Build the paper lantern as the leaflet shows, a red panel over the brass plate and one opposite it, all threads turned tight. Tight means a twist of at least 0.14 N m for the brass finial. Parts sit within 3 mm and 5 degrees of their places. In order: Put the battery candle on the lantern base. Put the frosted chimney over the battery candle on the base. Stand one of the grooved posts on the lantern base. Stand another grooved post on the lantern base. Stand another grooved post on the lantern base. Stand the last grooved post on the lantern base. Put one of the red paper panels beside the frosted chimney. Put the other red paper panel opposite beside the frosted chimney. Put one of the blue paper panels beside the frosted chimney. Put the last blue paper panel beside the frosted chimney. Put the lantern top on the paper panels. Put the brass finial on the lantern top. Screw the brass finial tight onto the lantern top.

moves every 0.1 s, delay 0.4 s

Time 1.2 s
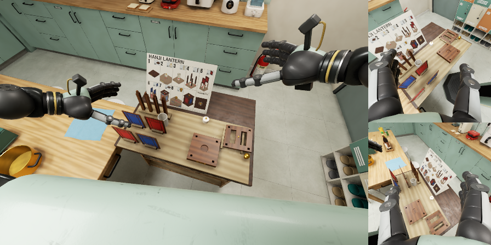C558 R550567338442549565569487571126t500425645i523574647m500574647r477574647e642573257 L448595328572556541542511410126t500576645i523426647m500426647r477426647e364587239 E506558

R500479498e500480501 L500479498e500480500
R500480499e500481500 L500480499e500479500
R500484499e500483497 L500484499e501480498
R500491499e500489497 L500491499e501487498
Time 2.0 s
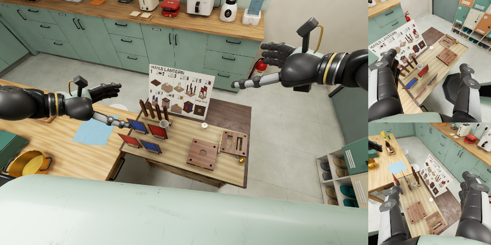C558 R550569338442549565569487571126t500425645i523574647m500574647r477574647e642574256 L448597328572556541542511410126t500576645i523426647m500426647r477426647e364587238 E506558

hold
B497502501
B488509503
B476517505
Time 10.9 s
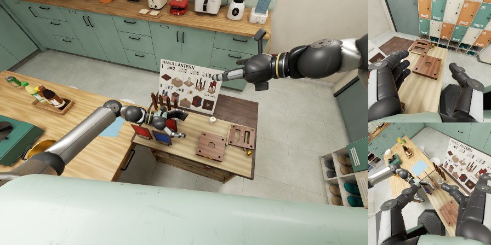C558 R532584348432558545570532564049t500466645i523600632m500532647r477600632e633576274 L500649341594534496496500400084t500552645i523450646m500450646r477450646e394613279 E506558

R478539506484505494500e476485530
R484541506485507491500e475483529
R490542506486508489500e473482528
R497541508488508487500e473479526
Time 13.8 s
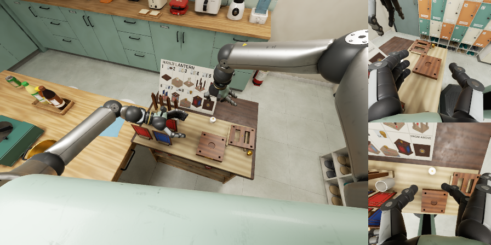C558 R546654380510597524599494485049t500466645i523600632m500532647r477600632e585548317 L500650340594534496496500400084t500552645i523450646m500450646r477450646e394614279 E506558

R503545501502500499500
R503532502e486531494
R501518501
R502507500
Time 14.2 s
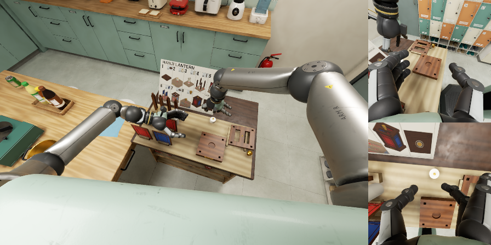C558 R546679381509597524599494486049t500466645i523600632m500532647r477600632e579565317 L500650340594534496496500400084t500552645i523450646m500450646r477450646e394614279 E506558

hold
R501499499
hold
R501500499
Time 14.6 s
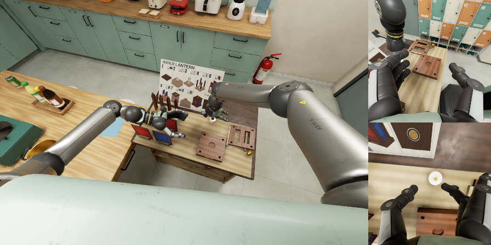C558 R547694382510596525599493486049t500466645i523600632m500532647r477600632e573577315 L500649340594534496496500400084t500552645i523450646m500450646r477450646e394613279 E506558

R505503499501499500500
R509509500
R511516502
R510521503501499500500
R507519503
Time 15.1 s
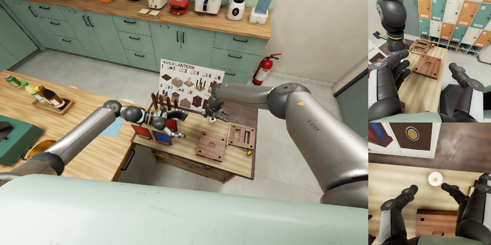C558 R548695382510596526599494486049t500466645i523600632m500532647r477600632e573577315 L500649340594534496496500400084t500552645i523450646m500450646r477450646e394613279 E506558

R504514503
R501507501
hold
hold
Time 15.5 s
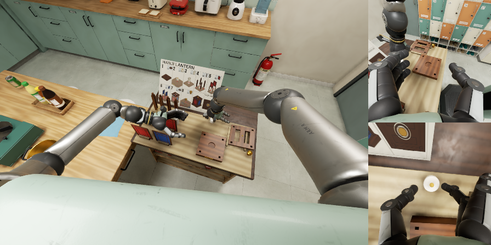C558 R551702383510596527599494487049t500466645i523600632m500532647r477600632e571583314 L500649340594534496496500400084t500552645i523450646m500450646r477450646e394613279 E506558

hold
hold
hold
R502499498
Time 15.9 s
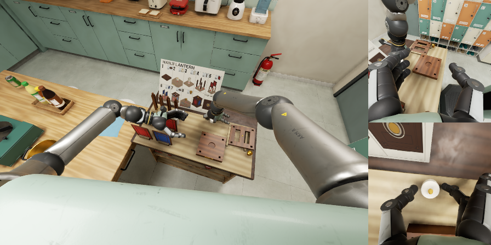C558 R552706385510596527599493488049t500466645i523600632m500532647r477600632e567587312 L500649340594534496496500400084t500552645i523450646m500450646r477450646e394613279 E506558

hold
hold
hold
Rt500503500m500496500
Rt500505500m500495500
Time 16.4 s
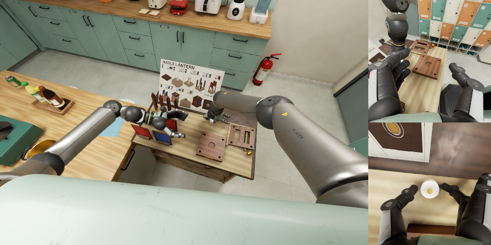C558 R552706384510596527599493487049t500466645i523600632m500532647r477600632e567586312 L500649340594534496496500400084t500552645i523450646m500450646r477450646e394613279 E506558

Rm500495500
Rt500505500m500494500
Rt500505500m500494500
Rt500505500m500494500
Rt500502500m500499500
Rt500503499i500502498m500494498r500502498
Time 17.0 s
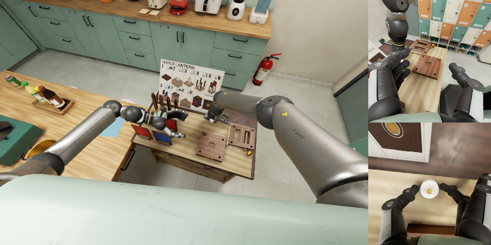C558 R552706384510596527599493487042t500469645i523600632m500529647r477600632e568586312 L500649340594534496496500400084t500552645i523450646m500450646r477450646e394613279 E506558

Rt500506498i500499500m500489496r500499500
Rt500509497i500496503m500485495r500496503
R501496498i500494504m500487496r500494504
R501490498i500495503r500495503
R501483498i500497502m500487496r500497502
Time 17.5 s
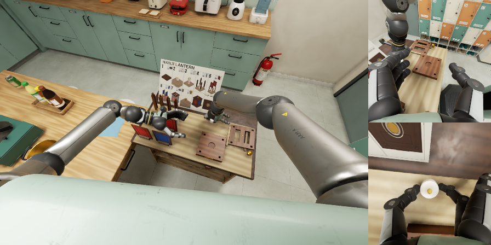C558 R552706384510596527599493487035t500472645i523600632m500525647r477600632e568586312 L500649340594534496496500400084t500552645i523450646m500450646r477450646e394613279 E506558

R500476497
R498475489499501500500
R495481477498501500500
R490487463497500500500
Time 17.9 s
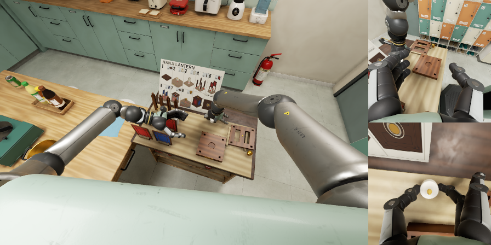C558 R552704384510596527599493488033t500473645i523590640m500524646r477590639e569585313 L500649340594534496496500400084t500552645i523450646m500450646r477450646e394613279 E506558

R487492452497500501500
R486493445497501501500i500502499r500502499
R487492441
R492492444
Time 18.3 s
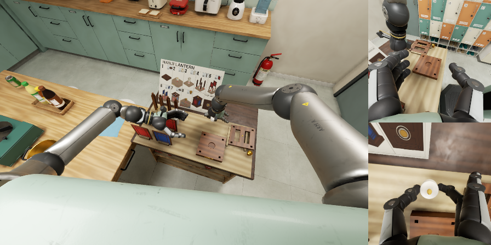C558 R551695379510596526599493487033t500473645i523587642m500524646r477587642e578577315 L500649340594534496496500400084t500552645i523450646m500450646r477450646e394613279 E506558

R497494446501499499500
R502499457503499499500
R504507468503500499500
R504512482502500499500
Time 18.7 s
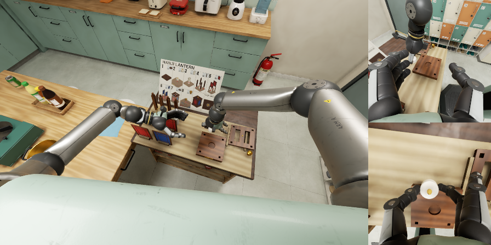C558 R545692357509597523599494486033t500473645i523587641m500524646r477587641e588573313 L500649340594534496496500400084t500552645i523450646m500450646r477450646e394613279 E506558

R502512493
R501508498
R500504499
hold
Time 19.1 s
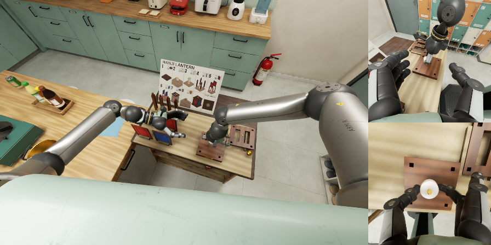C558 R545692339510596526599493486033t500473645i523588641m500524646r477588641e594574311 L500649340594534496496500400084t500552645i523450646m500450646r477450646e394613279 E506558

hold
hold
R501500499
R500502499
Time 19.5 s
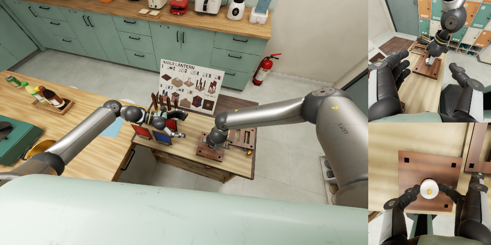C558 R545696337511596527599493487033t500473645i523588641m500524646r477588640e594576310 L500649340594534496496500400084t500552645i523450646m500450646r477450646e394613279 E506558

R500504499
R500505499
R500505499
R500505499
R500505499
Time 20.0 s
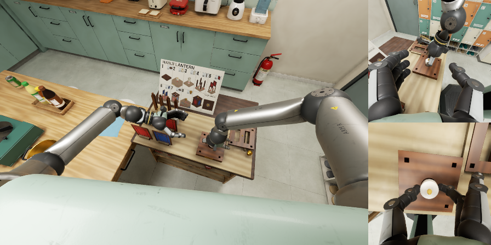C558 R545696337511596527599493487033t500473645i523588641m500524646r477588640e593577310 L500649340594534496496500400084t500552645i523450646m500450646r477450646e394613279 E506558

R500505499
R501505499
R501504499
R501499499
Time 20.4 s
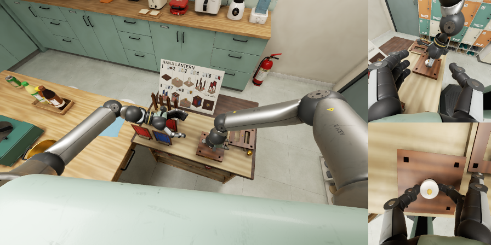C558 R545699337511596527599493487033t500473645i523588641m500524646r477588640e592578310 L500649340594534496496500400084t500552645i523450646m500450646r477450646e394613279 E506558

hold
R500499499
hold
hold
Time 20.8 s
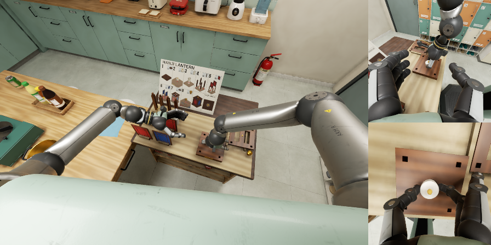C558 R545701337510596527599493487033t500473644i523588641m500524646r477588640e592579310 L500649341594534496496500400084t500552645i523450646m500450646r477450646e394613279 E506558

hold
Rt500506499m500490498 Lt500499500i500502500m500502500r500502500
Rt500502499m500496499 Lt500496500i500505500m500505500r500505500
Rt500499500m500501500
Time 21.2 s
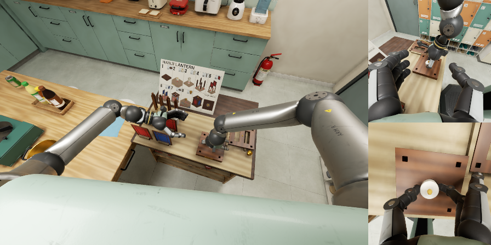C558 R545700337511596527599493487033t500473644i523588641m500524646r477588640e592579309 L500649340594534496496500400084t500552645i523450646m500450646r477450646e394613279 E506558

Lt500496500i500505500m500505500r500505500
Rt500499500m500501500 Li500504500m500504500r500504500
Rt500499500 L501500499t500498500
R500494499t500497500m500503500 L501504502504501503500t500497500
R501487499t500492500i500505497m500508500r500505497 L502509506509503506500t500501500
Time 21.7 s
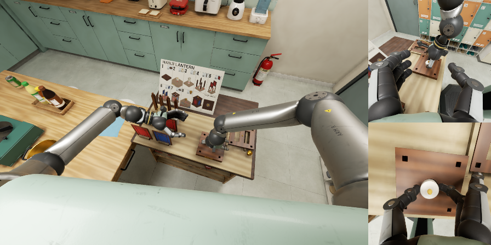C558 R545700337511596527599493487036t500472644i523588641m500525647r477588640e592579309 L500649340594534496496500400078t500549645i523454646m500454646r477454646e394613279 E506558

R501478499t500489501i500506496m500511500r500506496 L502515511515506509500t500496500i500503500m500503500r500503500
R501471498500502501500t500487501i500511491m500512500r500511491 L503519515520509513500t500499500i500501500m500501500r500501500
R501473496499509504500t500487500i500509493m500512500r500509493 L503519518524512516500t500497500i500501500m500501500r500501500
R501481492497517507500t500487500i500509493m500512500r500509493 L501516519525513517500t500499500i500499500m500499500r500499500
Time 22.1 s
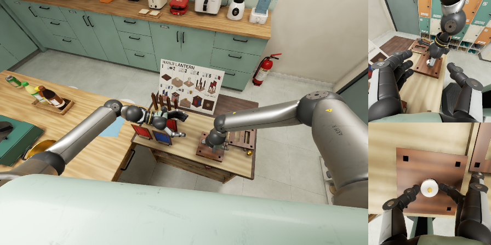C558 R545699337511596527599493487039t500470644i523588640m500527647r477588640e592579310 L500651342593537496494505400072t500547645i523457646m500457646r477457646e394613280 E506558

R501491488495526511500t500488500m500511500 L499512519524515518500
R501499484493533514500t500492500i500503497m500508500 L498507518523517518500
R502503483493537515500r500502498 L497503518522518518500
R502504483493539516500i500503497 L495499517521520519500
